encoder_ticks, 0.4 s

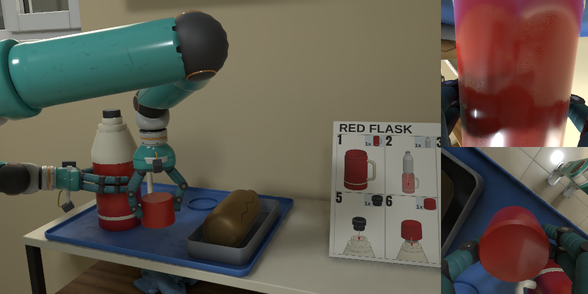R joints 85 88 -87 122 90 -68 -77, 375 -320 94, 1 2 -100, -63 78 1, 65, tips 0 -42 145, 12 40 146, -12 39 146. L joints 60 24 -78 108 -29 -52 -6, 452 -162 126, 72 -68 -14, 69 73 1, 104, tips 0 61 146, 12 -61 147, -12 -60 147. Torso joints 474. Base. Camera -357 -781 431, 90 38 -23, 38 -92 -3
3011,3055,1053,3437,3074,1275,1171,65,0,-42,145,12,40,146,-12,39,146,2731,2322,1156,3279,1715,1461,1983,104,0,61,146,12,-61,147,-12,-60,147,474,0,0,2048

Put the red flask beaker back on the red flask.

3128,3109,1124,3438,3217,1133,1169,50,0,-2,132,12,7,138,-12,6,137,2730,2321,1155,3278,1713,1462,1983,89,0,17,142,12,-25,146,-12,-24,146,474,0,0,2048
